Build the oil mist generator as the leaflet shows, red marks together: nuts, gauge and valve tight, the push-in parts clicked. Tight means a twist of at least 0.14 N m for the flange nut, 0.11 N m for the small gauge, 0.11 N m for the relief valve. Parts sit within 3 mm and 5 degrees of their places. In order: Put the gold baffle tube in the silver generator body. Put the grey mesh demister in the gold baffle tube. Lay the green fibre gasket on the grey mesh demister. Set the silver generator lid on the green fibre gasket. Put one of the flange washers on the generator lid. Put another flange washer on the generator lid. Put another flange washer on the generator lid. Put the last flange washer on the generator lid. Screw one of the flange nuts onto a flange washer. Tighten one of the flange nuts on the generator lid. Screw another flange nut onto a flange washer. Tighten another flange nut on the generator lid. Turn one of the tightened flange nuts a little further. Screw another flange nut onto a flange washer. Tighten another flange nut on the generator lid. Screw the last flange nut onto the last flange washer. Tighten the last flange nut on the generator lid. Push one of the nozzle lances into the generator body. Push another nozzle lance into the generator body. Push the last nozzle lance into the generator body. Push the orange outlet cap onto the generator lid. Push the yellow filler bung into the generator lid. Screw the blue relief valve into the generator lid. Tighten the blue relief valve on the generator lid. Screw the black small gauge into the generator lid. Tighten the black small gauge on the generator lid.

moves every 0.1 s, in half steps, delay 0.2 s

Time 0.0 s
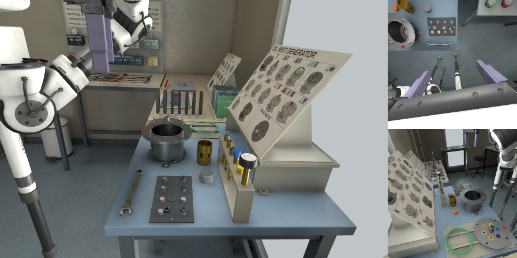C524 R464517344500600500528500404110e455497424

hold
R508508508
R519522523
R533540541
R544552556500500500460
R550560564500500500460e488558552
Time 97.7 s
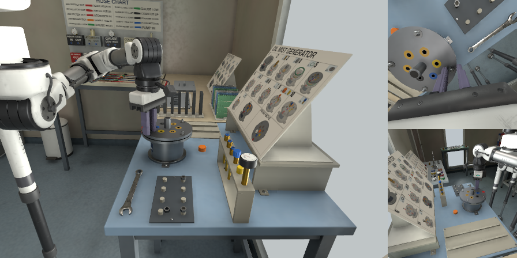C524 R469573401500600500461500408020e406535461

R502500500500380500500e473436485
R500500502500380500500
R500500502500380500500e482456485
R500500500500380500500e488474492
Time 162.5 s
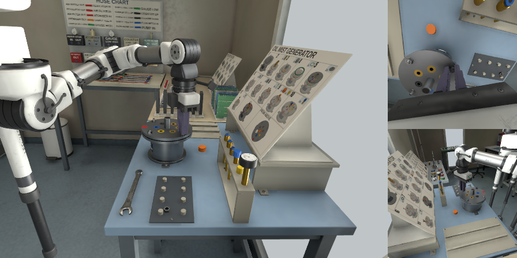C524 R494573403500600500537500407012e425529457

R496500498500572500508
R498500498500528500500
hold
hold
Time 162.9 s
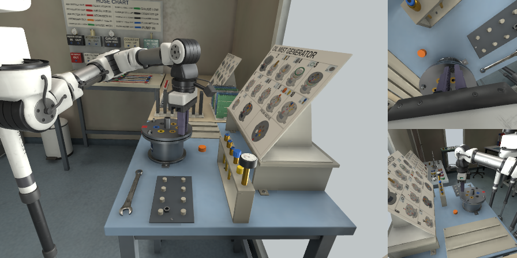C524 R494573403501600500465500406012e426532458

hold
R500500500500492502500
R500500500500452502500
R500500500500408500500
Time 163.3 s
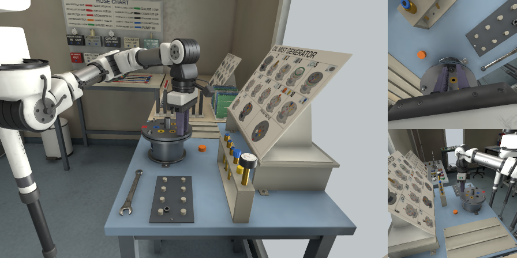C524 R494573402501600500463500407020e426533458

R500500500500384500500
R500500502500380500500e482452493
R500500502500380500500
R498500500500380500500
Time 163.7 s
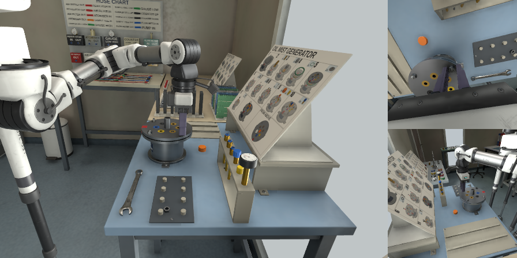C524 R494573402500600500517500401020e425527457

R498500500500380500500e490470492
R500500500500380500500e494486496
R502500500500380500500e500496498
R500500500500380500500e500498500
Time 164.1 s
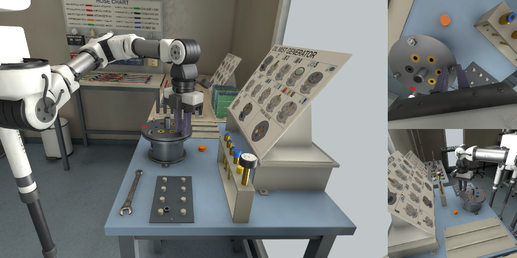C524 R493573402500600500586500450020e422518455

R500500500500380500500e498496500
R500500500500380500500e500500500
R500500500500378500500e498500500
R500500500500380500500e500500500
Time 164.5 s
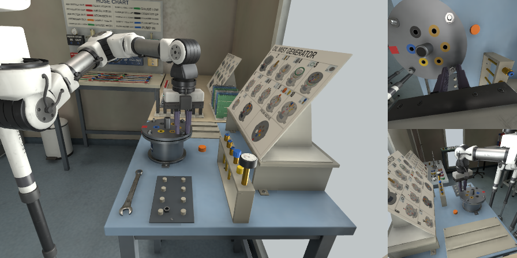C524 R494573402500600500594500534020e421517455

R500500500500380500500e500508504
R500500500500380500500e500500500
R500500500500380500500e500502500
R500498500500380500500e498494498
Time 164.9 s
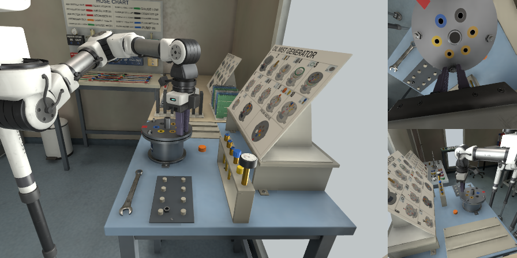C524 R494573402500600500535500594020e422518455

R500500500500380500500e500502502
R500500500500380500500e498496500
R500500498500380500500e502508502
R500500500500378500500e498496498
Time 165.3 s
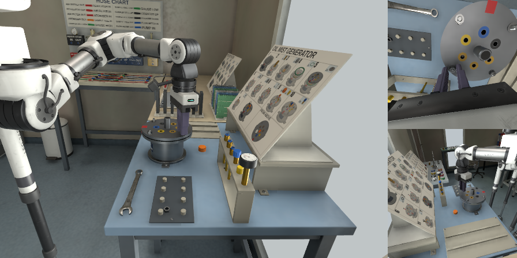C524 R494573403500600500450500587020e421517455

R500500500500380500500e500504502
R500500500500388500480e500494498
R500500500500428500500
R500500500500472500500
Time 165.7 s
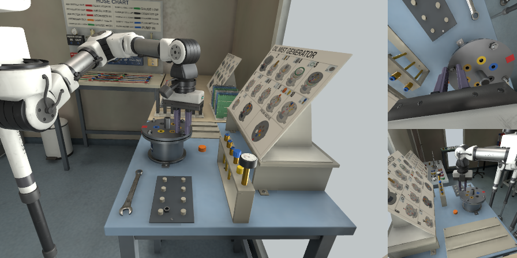C524 R494573402500600500402500518020e421518455

hold
hold
hold
hold
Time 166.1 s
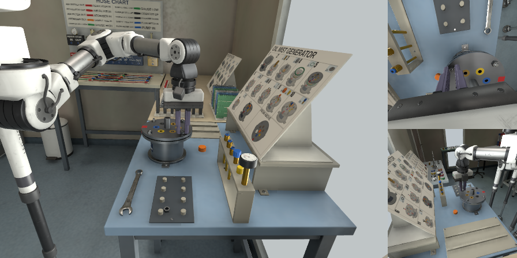C524 R494573402501600500401501486012e421516454

hold
R498500500500548502500
R498500500500596502500
R498502500500618500500
R498502500500622500500e516554513
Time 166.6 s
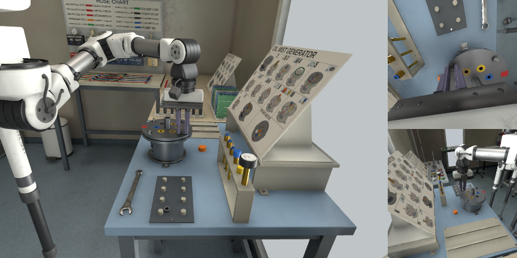C524 R494573402500600500400500508012e421517455

R500502500500620500500
R500502500500620500500
R500502498500620500500e504508500
R500502498500620500500
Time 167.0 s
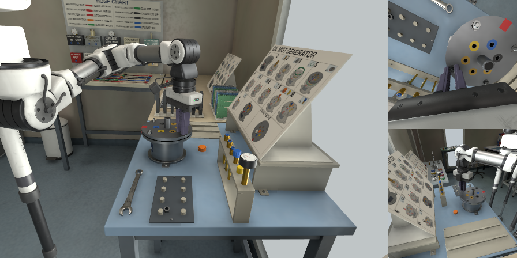C524 R494573403500600500442500581012e424527457

R500502498500620500500e500494498
R500502498500622500500
R500502498500620500500e498494500
R500502498500620500500e500498500
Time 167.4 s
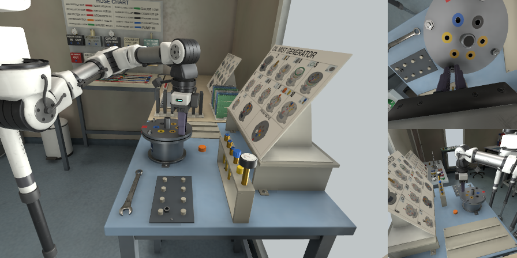C524 R494573403500600500525500597012e425529457

R500502498500620500500e500500500
R500502496500622500500e500500500
R500502496500620500500e502504500
R500502496500620500500e498496500
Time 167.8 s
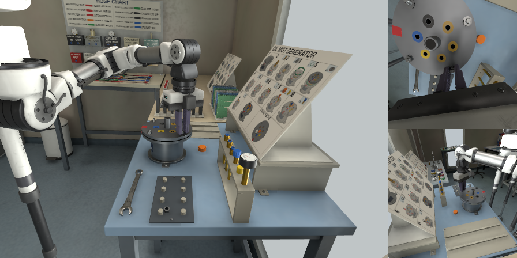C524 R494573403500600500590500543012e425529458

R498502496498620500500
R498502496498622500500e496494500
R498502496500622500500
R498502496500620500500e500498500
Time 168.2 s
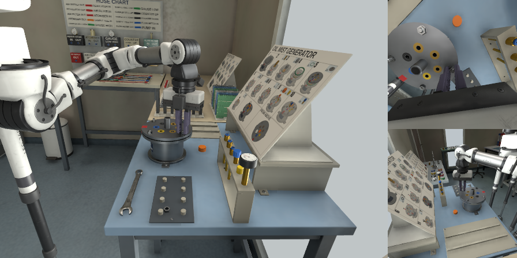C524 R494573403500600500591500459012e425530458

R498502496500620502500e500496500
R498502496500620502500
R498502498500620502500
R496502498500612502510
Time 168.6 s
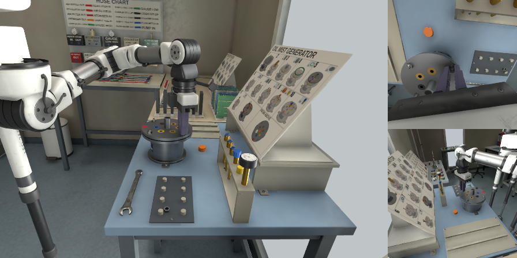C524 R494573403501600500527500404012e425529457

R496502498500572500508
R498502498500528502500
hold
R500500500500500500500
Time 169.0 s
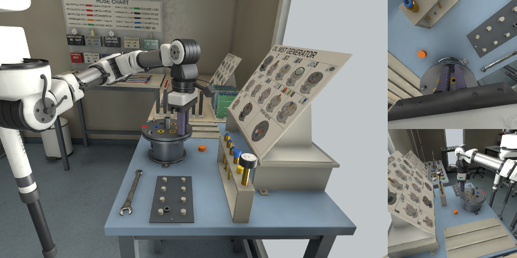C524 R494573403501600500463500407014e427535458

hold
R500500500500492500500
R500500498500452500500
R500500500500408500500
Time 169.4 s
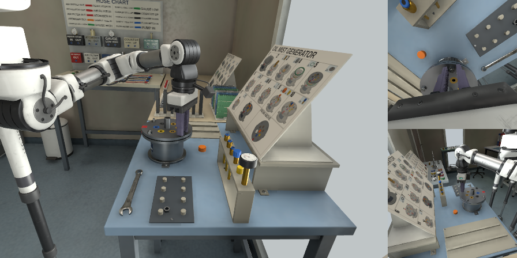C524 R494573403500600500463500407020e427536458

R500500500500384500500
R500500502500380500500e482454495
R500500500498380500500
R500498500498380500500
